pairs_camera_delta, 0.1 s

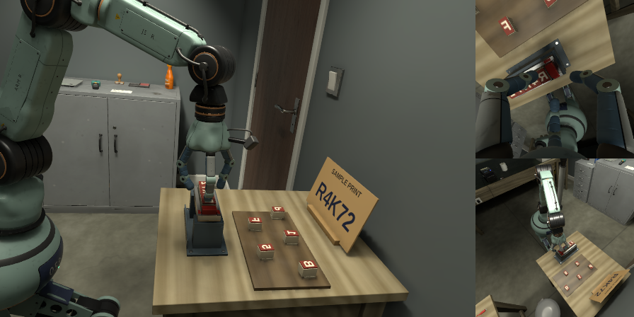R -67 61 702, -8 94 34, -75 17 -64, 58, tips 0 -38 147, 31 18 146, -31 18 147. Base. Camera 458, 12 -93 -35

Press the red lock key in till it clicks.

position x=-19 y=-32 z=-7 rotation rx=-1.1 ry=+2.0 rz=-5.7 grip=+8 thumb thumb_x=+0 thumb_y=-3 thumb_z=+0 index index_x=+4 index_y=+2 index_z=+0 middle middle_x=-4 middle_y=+3 middle_z=+0 | base forward=+0 left=+0 turn_left=+0.0
